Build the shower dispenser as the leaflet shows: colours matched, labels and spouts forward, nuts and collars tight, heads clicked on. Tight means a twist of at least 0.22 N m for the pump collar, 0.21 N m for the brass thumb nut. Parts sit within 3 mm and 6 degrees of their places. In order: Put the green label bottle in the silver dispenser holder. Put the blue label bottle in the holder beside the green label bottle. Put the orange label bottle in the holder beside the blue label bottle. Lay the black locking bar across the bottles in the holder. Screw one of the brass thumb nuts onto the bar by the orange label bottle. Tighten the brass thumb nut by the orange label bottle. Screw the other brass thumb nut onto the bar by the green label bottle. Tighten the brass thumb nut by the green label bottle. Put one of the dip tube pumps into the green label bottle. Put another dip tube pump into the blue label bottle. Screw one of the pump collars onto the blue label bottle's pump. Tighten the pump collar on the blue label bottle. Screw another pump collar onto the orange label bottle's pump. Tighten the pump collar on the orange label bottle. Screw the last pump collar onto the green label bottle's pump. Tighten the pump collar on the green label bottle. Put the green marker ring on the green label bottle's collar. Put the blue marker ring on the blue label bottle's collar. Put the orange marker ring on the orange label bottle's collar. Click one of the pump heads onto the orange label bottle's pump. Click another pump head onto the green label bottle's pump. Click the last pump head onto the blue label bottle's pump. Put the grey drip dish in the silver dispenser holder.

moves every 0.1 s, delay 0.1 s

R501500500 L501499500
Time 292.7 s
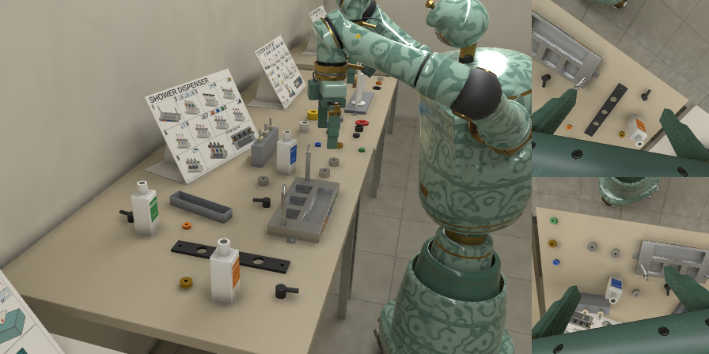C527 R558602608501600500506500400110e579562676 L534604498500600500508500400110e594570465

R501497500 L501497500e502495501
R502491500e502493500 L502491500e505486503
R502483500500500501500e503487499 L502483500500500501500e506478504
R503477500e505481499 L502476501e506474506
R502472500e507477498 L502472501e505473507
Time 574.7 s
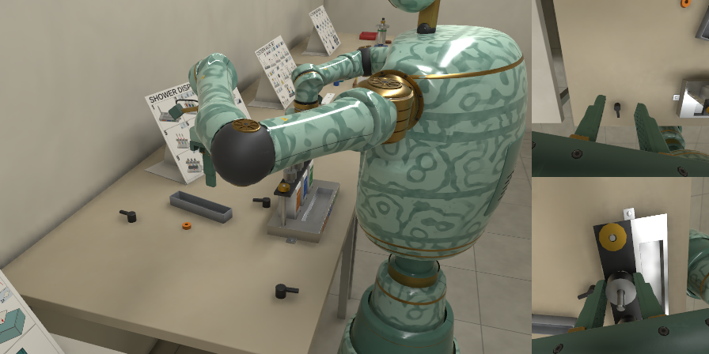C527 R528651578501600501597499477034e578594630 L476621478500600500550500586039e493574409

hold
R501500500500499500514
R501500499500499500512
hold
R500499500
hold
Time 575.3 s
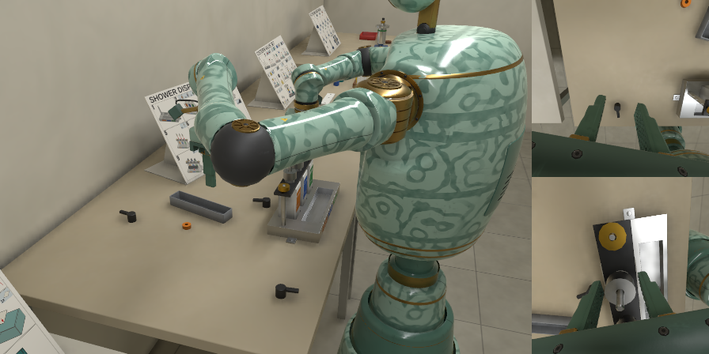C527 R528651578501600501598499478046e577594630 L476621478500600500550500586039e493574409

hold
R501485500
R502471502
R506466514500502500500
R511471528500505500500
R515483544500508500500
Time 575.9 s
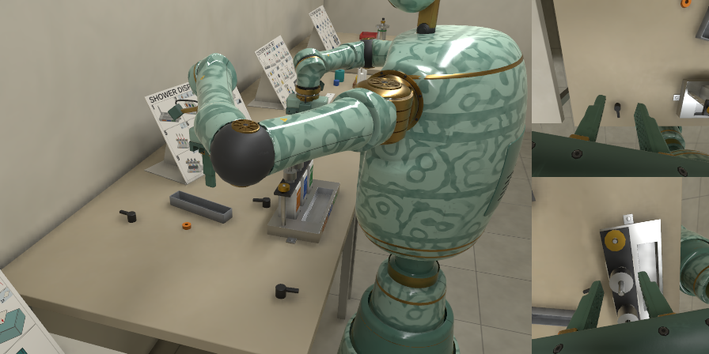C527 R530640582500600501597500476046e579588632 L476621478500600500550500586039e493574409

R519495554500510500500
R521502558500512500500
R522506557500512500500
R524509555500513500500
R526512553500514500500
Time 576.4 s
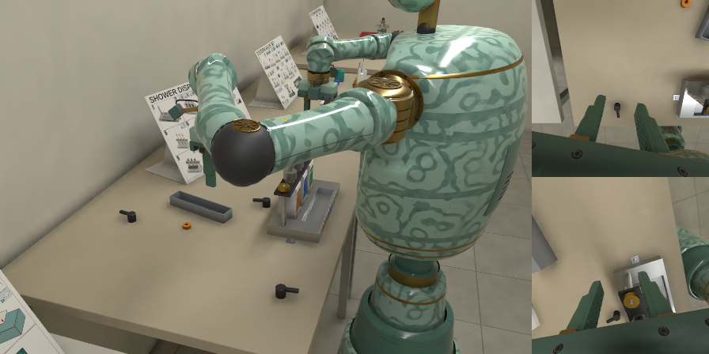C527 R540639611500600500590500457046e603585641 L476621478500600500550500586039e493574409

R529517551501514500500
R531520549501514500500
R533524546500515500500
R534527542500514500500
R536530538500512500500
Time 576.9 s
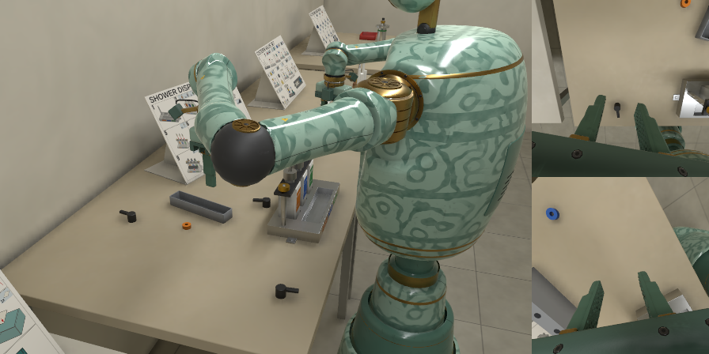C527 R557650638500600499575500434046e626585640 L476621478500600500550500586039e493574409

R538532535501509500500
R539534533
R538535532
R537536531500500500500
R536535530
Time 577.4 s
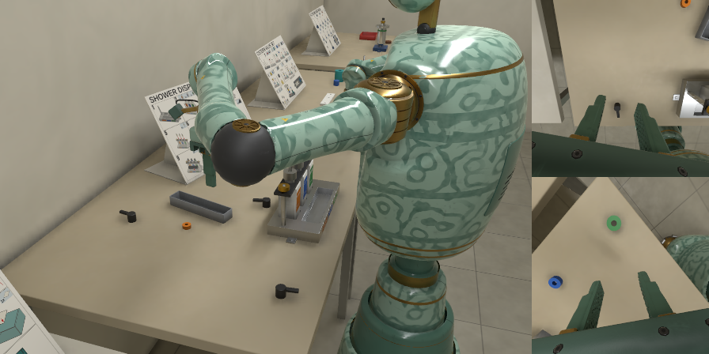C527 R577668656500600500568500427046e640585637 L476621478500600500550500586039e493574409

R529531524
R521526517
R510515508
R503504502
hold
